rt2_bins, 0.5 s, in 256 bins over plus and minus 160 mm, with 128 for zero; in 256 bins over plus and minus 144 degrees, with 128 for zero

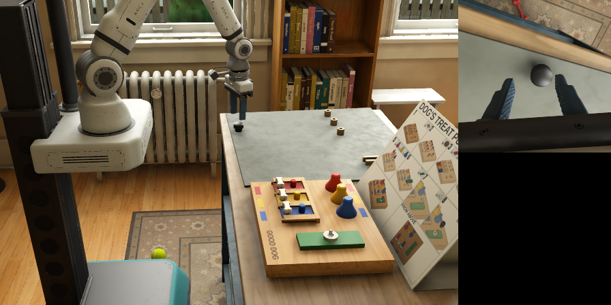R 431 198 78, -1 0 -100, -44 90 0, 51. Base. Camera 364 -1428 751, 2 89 -45, 100 -2 0

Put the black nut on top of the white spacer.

0 130 138 106 128 128 128 138 128 128 128
